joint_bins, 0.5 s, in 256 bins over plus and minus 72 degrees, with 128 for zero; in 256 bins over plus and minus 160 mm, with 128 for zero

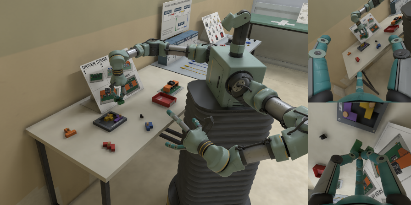R joints 88 30 -88 77 -130 116 -118, 573 -205 103, -6 -5 -100, 59 -81 0, 7, tips 0 -11 146, 10 6 146, -11 6 146. L joints 37 106 -64 118 1 62 128, 350 325 267, 42 -91 -7, -91 -42 -1, 142, tips 0 82 147, 71 -41 147, -71 -41 147. Torso joints 329. Base. Camera 554 1111 849, -12 -85 -51, -99 11 4

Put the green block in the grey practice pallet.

127 108 125 98 132 123 102 0 128 128 128 128 128 128 128 128 128 128 128 128 129 128 127 128 255 128 128 128 128 128 128 128 128 128 129 128 128 128
